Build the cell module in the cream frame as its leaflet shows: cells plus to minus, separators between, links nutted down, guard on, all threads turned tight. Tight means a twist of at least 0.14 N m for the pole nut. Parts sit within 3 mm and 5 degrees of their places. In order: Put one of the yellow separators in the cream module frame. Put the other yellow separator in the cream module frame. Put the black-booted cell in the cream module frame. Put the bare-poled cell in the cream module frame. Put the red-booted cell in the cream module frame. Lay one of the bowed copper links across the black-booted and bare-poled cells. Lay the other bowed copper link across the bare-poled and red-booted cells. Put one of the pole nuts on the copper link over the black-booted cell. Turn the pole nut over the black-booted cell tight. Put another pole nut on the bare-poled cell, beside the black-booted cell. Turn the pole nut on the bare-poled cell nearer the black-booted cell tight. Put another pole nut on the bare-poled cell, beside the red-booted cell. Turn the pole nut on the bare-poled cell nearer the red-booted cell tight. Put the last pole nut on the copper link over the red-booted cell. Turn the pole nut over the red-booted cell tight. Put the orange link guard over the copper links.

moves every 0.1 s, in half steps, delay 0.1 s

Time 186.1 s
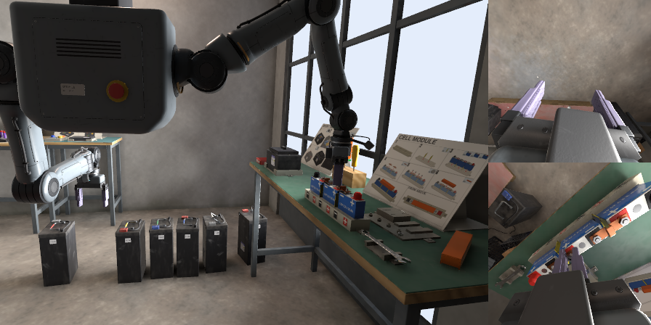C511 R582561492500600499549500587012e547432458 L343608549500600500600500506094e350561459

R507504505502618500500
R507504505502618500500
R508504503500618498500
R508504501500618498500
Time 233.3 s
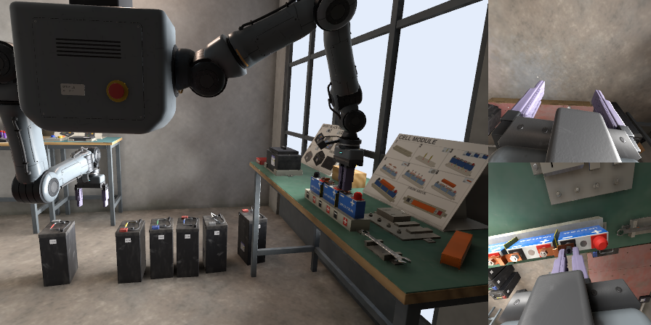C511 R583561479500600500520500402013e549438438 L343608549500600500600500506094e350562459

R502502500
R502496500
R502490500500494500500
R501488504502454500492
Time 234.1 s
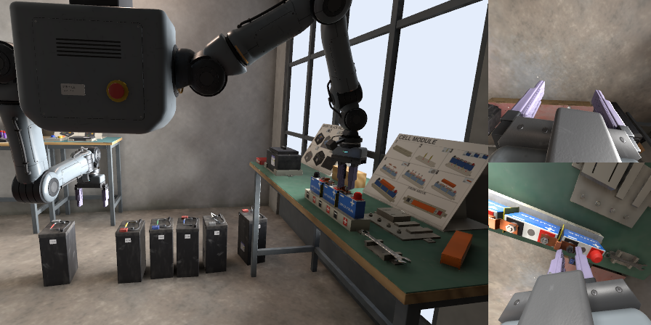C511 R584560478500600500582500443015e547432443 L343608549500600500600500506094e350561459

R508498497500392500500
R508500499500392500500
R508500501500392500500e494488542
R508500501500392500500
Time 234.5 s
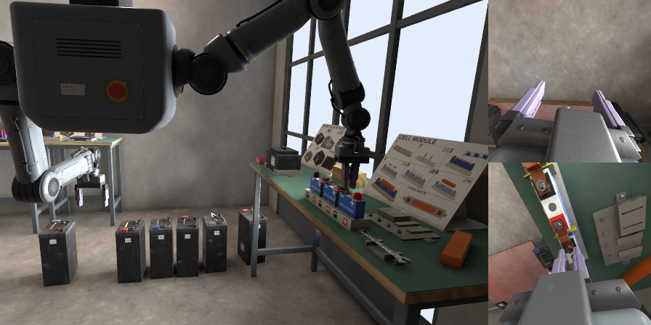C511 R586560478500600500597500523015e545429451 L343608549500600500600500506094e350561459

R508500503500392500500
R505500505500392500500
R505500505500400500500
R504506503500438500500
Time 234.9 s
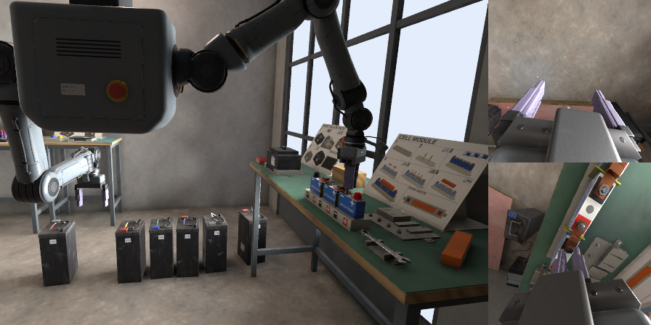C511 R588560478500600500550500587015e544428459 L343608549500600500600500506094e350561459

R502512500
hold
R500502498500500498485
hold
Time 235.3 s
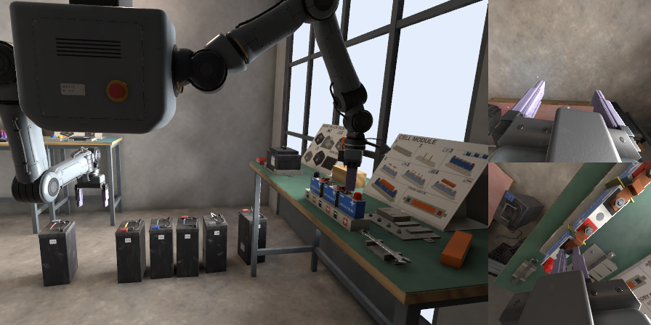C511 R588561478500600500542500591015e545429460 L343608549500600500600500506094e350561459

hold
hold
hold
hold
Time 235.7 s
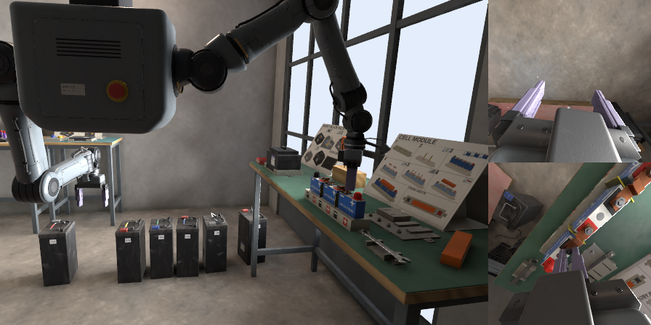C511 R588561478501600500542500591012e545429460 L343608549500600500600500506094e350561459

R498500500500508502500
R496500497500546500500e503502490
R494500497500588500500
R494502497500606500500
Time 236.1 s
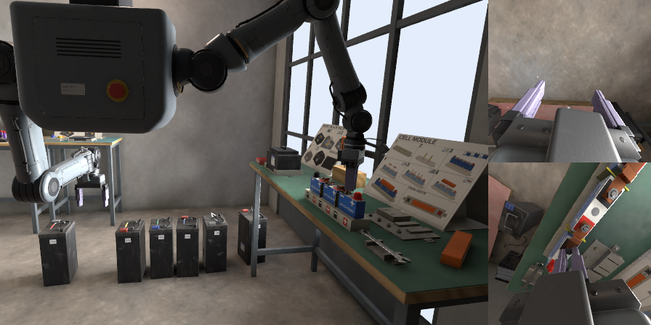C511 R587561478501600500571500570012e545429457 L343608549500600500600500506094e350561459

R494502499502608500500
R494502499502608500500
R494502501500608500500
R493502503500608500500e504512470
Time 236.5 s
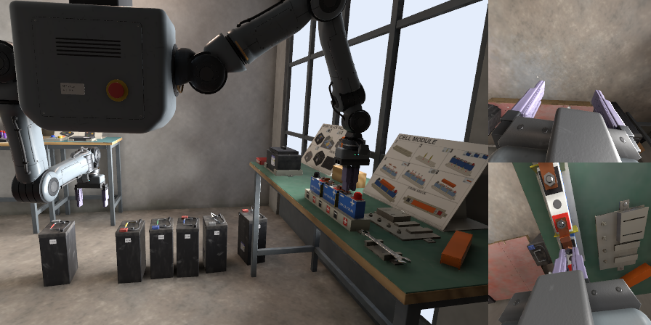C511 R586561477500600499600500495012e547432448 L343608549500600500600500506094e350561459

R493502505502608500500
R495502505502608500500
R497502508502608500500
R497502508500608500500
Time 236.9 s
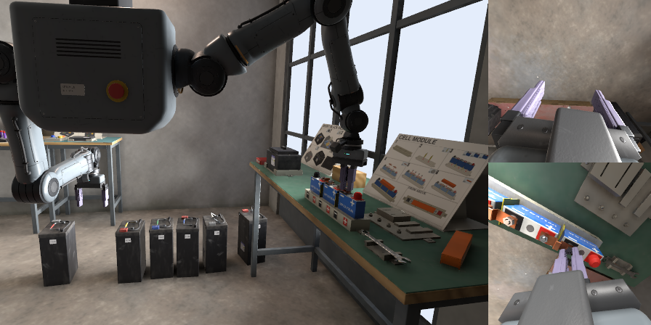C511 R584561478500600500563500422012e548435441 L343608549500600500600500506094e350562459

R499502508500600498500
R501502506502562498500
R502502502
R502502500500502500500
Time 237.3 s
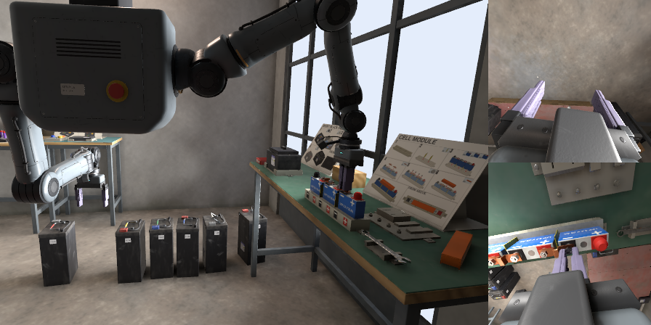C511 R584561479500600500520500402012e549438437 L343608549500600500600500506094e350561459

hold
hold
R502502500500500498510
R502502500500500498504
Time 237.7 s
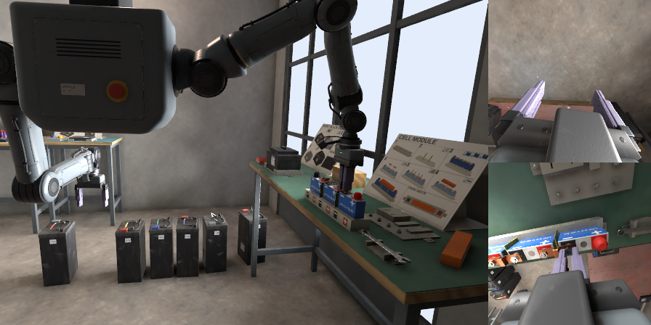C511 R584561479500600500519500402012e549438437 L343608549500600500600500506094e350562459

R502500500
R502494500
R502490500500490500500e495488505
R502490500502448500500e493482517
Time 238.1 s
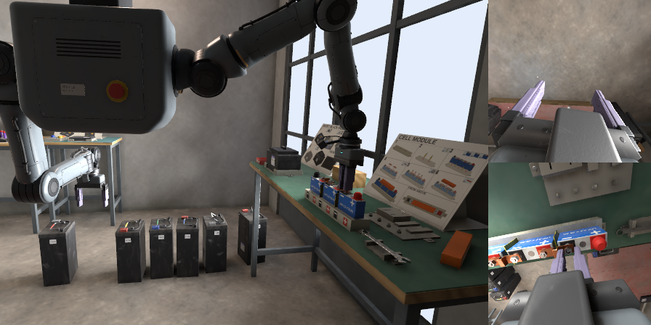C511 R584560479500600500522500402016e549437438 L343608549500600500600500506094e350561459

R505496495500406500500
R505500495500388500500
R505500495500384500500
R507500497500384500500
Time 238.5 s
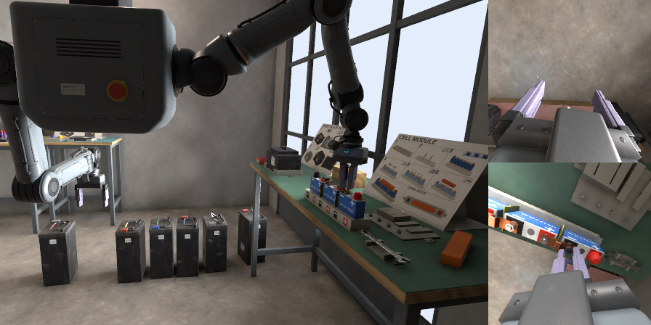C511 R585560478500600500585500448016e547433444 L343608549500600500600500506094e350561459

R508500499500384500500
R508500499500384500500e492484541
R506498501500384500500e491484545
R506500503500384500500
